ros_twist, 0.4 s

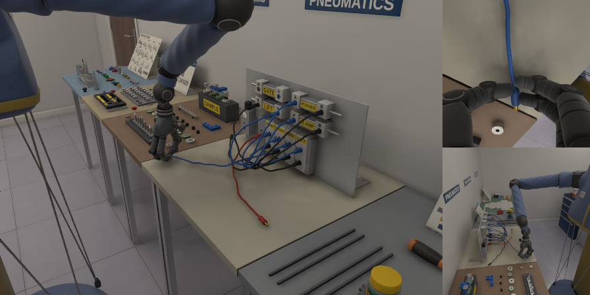R 558 -92 19, -2 5 -100, -91 -40 0, 5, tips 0 -17 158, 15 6 160, -15 14 160. Base. Camera 41 -1212 639, 51 74 -43, 82 -58 -3

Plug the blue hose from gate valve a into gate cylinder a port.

twist: {linear: {x: -0.004, y: -0.068, z: 0.118}, angular: {x: -0.01, y: 0.00, z: -0.65}}
gripper: {position: 0.000}
thumb: {thumb_x: 0.000, thumb_y: 0.000, thumb_z: 0.000}
index: {index_x: 0.000, index_y: 0.001, index_z: 0.002}
middle: {middle_x: 0.000, middle_y: 0.001, middle_z: 0.001}
cmd_vel: {linear: {x: 0.000, y: 0.000}, angular: {z: 0.000}}
